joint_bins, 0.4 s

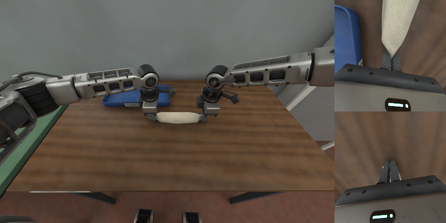R joints 97 29 -120 91 -84 63 -33, 469 -140 876, 0 0 -100, -100 -4 0, 5. L joints 74 26 -87 89 75 -85 -24, 462 85 877, 0 0 -100, -100 -4 0, 6. Torso joints 438. Base. Head 3 49. Camera 118 4 1309, 66 3 -75, 5 -100 0

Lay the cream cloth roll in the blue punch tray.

130 129 129 129 129 130 128 14 129 128 129 130 129 126 129 15 128 128 128 128 128 128
